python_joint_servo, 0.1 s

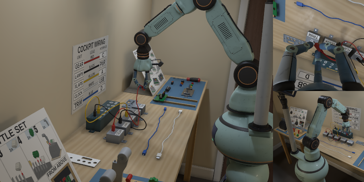R joints 7 27 101 -9 50 -81, 483 -87 162, -5 -12 -99, 17 98 -13, 18, tips 0 -25 147, 12 4 145, -12 4 145. Torso joints 319. Base. Camera 95 1558 636, 24 -93 -29, -96 -27 7
arm.servo_j([0.114, 0.475, 1.765, -0.153, 0.876, -1.412])
arm.gripper.move(0.018)
arm.move_thumb(0.000, -0.025, 0.147)
arm.move_index(0.012, 0.004, 0.145)
arm.move_middle(-0.012, 0.004, 0.145)
torso.move(0.319)
base.move(0.000, 0.000, 0.000)

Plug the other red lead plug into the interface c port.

arm.servo_j([0.130, 0.540, 1.645, 0.068, 0.911, -1.577])
arm.gripper.move(0.003)
arm.move_index(0.002, 0.003, 0.141)
arm.move_middle(-0.001, 0.004, 0.141)
